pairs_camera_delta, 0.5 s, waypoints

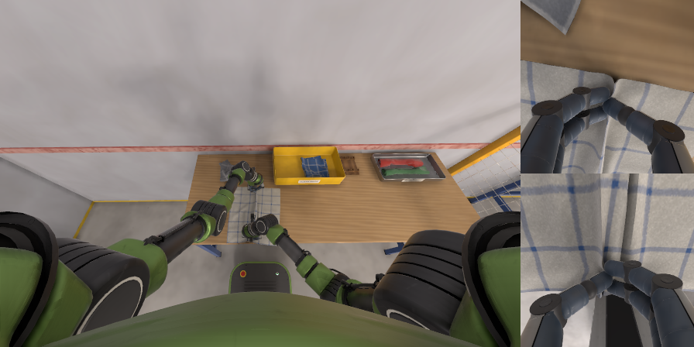R -41 332 914, 1 53 85, 100 -4 2, 0, tips 0 -3 140, 12 6 144, -12 5 144. L -28 97 1060, 0 53 85, 100 -4 3, 0, tips 0 4 141, 12 -6 144, -12 -6 144. Base. Head 0 58. Camera 977, 0 -53 -85

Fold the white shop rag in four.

R: position x=+10 y=-25 z=-41 rotation rx=-0.1 ry=+0.1 rz=+0.8 thumb thumb_x=+0 thumb_y=+18 thumb_z=-12 index index_x=+0 index_y=-16 index_z=-8 middle middle_x=+0 middle_y=-16 middle_z=-9 | L: position x=-8 y=-25 z=-41 rotation rx=+0.4 ry=+1.0 rz=+0.7 thumb thumb_x=+0 thumb_y=-20 thumb_z=-12 index index_x=+0 index_y=+17 index_z=-8 middle middle_x=+0 middle_y=+16 middle_z=-8 | base forward=+0 left=+1 turn_left=+0.0
